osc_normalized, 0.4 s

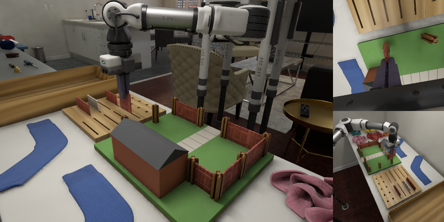R 773 -24 169, 0 0 -100, -100 8 0, 3. Base. Camera 1141 483 406, -67 -60 -43, -67 74 0

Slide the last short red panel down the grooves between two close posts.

[0.050, 0.174, -0.068, 0.000, 0.000, 0.000, 1.00, 0.000, 0.000, 0.000]
